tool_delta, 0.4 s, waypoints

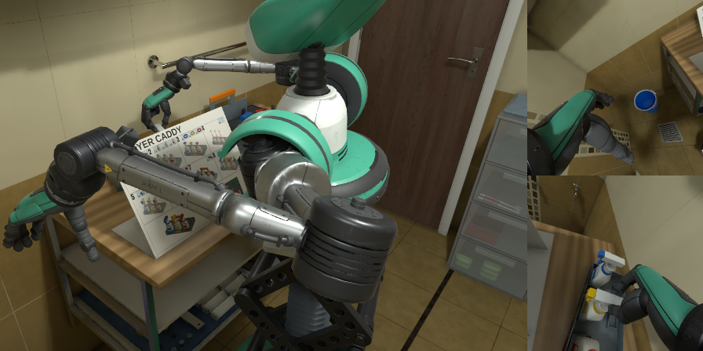R -319 617 1298, 2 100 -1, -95 1 -32, 14, tips 10 30 124, 17 57 126, 4 60 125, -10 43 56, -22 42 51. L -298 462 531, 1 100 0, 94 -1 -35, 96, tips 15 12 123, 21 -106 124, 4 -106 125, -12 -107 122, -28 -104 102. Base. Camera 797, 2 52 86, 100 -4 0

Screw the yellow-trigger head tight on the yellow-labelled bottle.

R499500499500500480502t500498500i500501500m500502500r500500500l501499501 L500500500 B500500500
